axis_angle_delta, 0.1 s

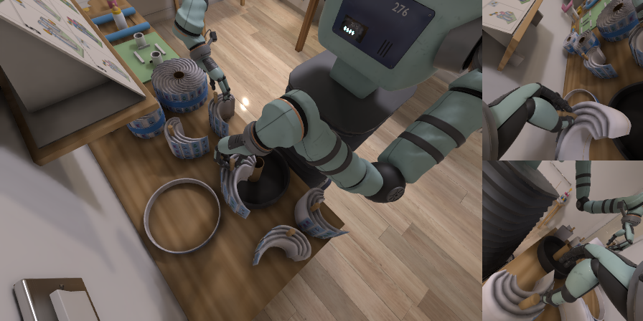R 345 -251 899, -2 16 -99, 2 99 16, 60, tips 13 3 105, 20 75 105, 5 75 105. L 500 13 977, 4 10 -99, -67 74 5, 5, tips 13 -29 104, 20 -46 105, 5 -48 105. Base. Camera 651 187 1424, -34 -33 -88, -78 63 6

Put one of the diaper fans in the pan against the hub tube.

right position: -0.4 -2.1 -0.3; rotation: 0.08 0.06 1.00 8.3; gripper: 6.0; thumb: 0.0 -0.1 0.0; index: 0.0 0.0 0.0; middle: 0.0 0.0 0.0
left position: -3.8 -3.6 0.6; rotation: -0.04 0.11 -0.99 5.5; gripper: 0.0; thumb: 0.1 -0.9 -0.3; index: -0.1 0.4 -0.1; middle: 0.1 0.4 -0.2
base: 0.0 0.0 0.0
